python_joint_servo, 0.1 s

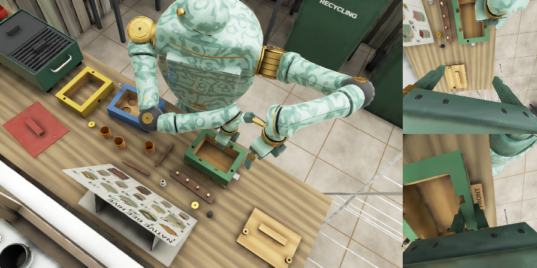R joints 77 -14 -84 96 112 -131 -97, 322 141 75, 1 0 -100, -94 34 -1, 22. L joints 143 52 -106 108 -104 121 -117, 460 253 330, 0 0 -100, -77 64 0, 110. Torso joints 225. Base. Camera 884 99 1175, -47 -5 -88, -22 97 7
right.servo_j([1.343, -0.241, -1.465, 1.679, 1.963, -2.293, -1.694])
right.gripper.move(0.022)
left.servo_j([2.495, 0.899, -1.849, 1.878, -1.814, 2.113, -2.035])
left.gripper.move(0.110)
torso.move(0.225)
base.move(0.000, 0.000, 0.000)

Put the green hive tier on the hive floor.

right.servo_j([1.325, -0.239, -1.477, 1.673, 1.933, -2.288, -1.704])
right.gripper.move(0.000)
